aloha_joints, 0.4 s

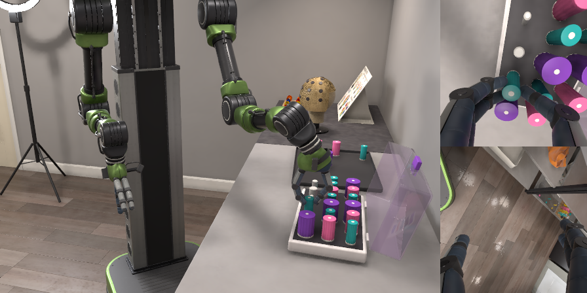R joints 0 -28 125 0 -108 0, 335 -219 32, 49 0 -87, 87 0 49, 126, tips 0 -75 146, 12 74 147, -12 74 147. L joints -4 29 76 -32 -83 -124, 676 231 121, 0 -2 -100, 59 81 -2, 17, tips 0 17 145, 12 -17 147, -12 -18 146. Torso joints 622. Base. Camera 1506 -439 636, -85 40 -33, 43 90 0
[-0.075, 0.504, 1.330, -0.563, -1.448, -2.157, 0.13, 0.000, 0.017, 0.145, 0.012, -0.017, 0.147, -0.012, -0.018, 0.146, -0.003, -0.482, 2.184, 0.005, -1.881, 0.007, 1.00, 0.000, -0.075, 0.146, 0.012, 0.074, 0.147, -0.012, 0.074, 0.147, 0.622, 0.000, 0.000, 0.000]

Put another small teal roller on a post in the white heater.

[-0.069, 0.491, 1.285, -0.555, -1.393, -2.127, 0.01, 0.000, 0.006, 0.141, 0.012, -0.005, 0.142, -0.012, -0.006, 0.141, -0.003, -0.482, 2.184, 0.005, -1.881, 0.007, 1.00, 0.000, -0.075, 0.146, 0.012, 0.074, 0.147, -0.012, 0.074, 0.147, 0.622, 0.000, 0.000, 0.000]
